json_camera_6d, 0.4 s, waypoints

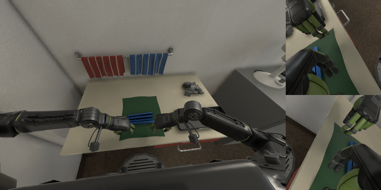R 97 197 529, -1 63 78, -100 -1 0, 37, tips 15 20 124, 24 72 126, 7 73 126, -10 40 66, -21 39 60. L -97 207 522, 0 63 78, -98 14 -11, 38, tips 14 -20 125, 24 -73 126, 6 -73 125, -10 -41 66, -21 -39 60. Base. Head -6 50. Camera 1358, 0 -64 -77
{"right": {"position": [0.097, 0.197, 0.529], "rotation": [-0.008, 0.776, -0.631, -1.000, -0.010, 0.001], "gripper": 0.037, "thumb": [0.015, 0.020, 0.124], "index": [0.024, 0.072, 0.126], "middle": [0.007, 0.073, 0.126], "ring": [-0.010, 0.040, 0.066], "little": [-0.021, 0.039, 0.060]}, "left": {"position": [-0.097, 0.207, 0.522], "rotation": [0.180, 0.763, -0.620, -0.984, 0.143, -0.110], "gripper": 0.038, "thumb": [0.014, -0.020, 0.125], "index": [0.024, -0.073, 0.126], "middle": [0.006, -0.073, 0.125], "ring": [-0.010, -0.041, 0.066], "little": [-0.021, -0.039, 0.060]}, "base": [0.000, 0.000, 0.000], "head": [-0.099, 0.880]}

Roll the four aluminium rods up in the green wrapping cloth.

{"right": {"position": [0.091, 0.205, 0.529], "rotation": [0.051, 0.775, -0.631, -0.999, 0.037, -0.035], "gripper": 0.037, "thumb": [0.015, 0.020, 0.124], "index": [0.024, 0.073, 0.126], "middle": [0.006, 0.073, 0.126], "ring": [-0.010, 0.040, 0.066], "little": [-0.021, 0.039, 0.059]}, "left": {"position": [-0.097, 0.213, 0.521], "rotation": [0.137, 0.768, -0.625, -0.991, 0.110, -0.083], "gripper": 0.038, "thumb": [0.015, -0.021, 0.124], "index": [0.024, -0.073, 0.125], "middle": [0.006, -0.073, 0.125], "ring": [-0.010, -0.041, 0.065], "little": [-0.022, -0.039, 0.059]}, "base": [0.000, 0.000, 0.000], "head": [-0.097, 0.879]}
